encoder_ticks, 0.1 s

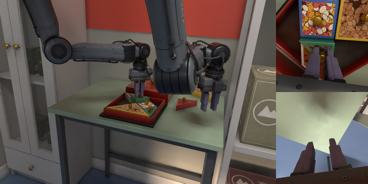R joints 11 7 -18 87 63 -101 81, 459 -249 933, 0 0 -100, 81 -59 0, 32. L joints 8 -3 -22 83 13 -91 67, 453 96 896, 0 0 -100, -85 53 0, 14. Torso joints 617. Base. Camera -311 -529 1269, 72 60 -35, 65 -76 4
2172,2126,1838,3034,2762,899,2968,32,2135,2014,1796,2992,2194,1010,2816,14,617,0,0,2048

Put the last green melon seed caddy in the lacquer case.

2172,2126,1838,3034,2762,899,2968,32,2135,2009,1802,2969,2192,1034,2812,0,617,0,0,2048
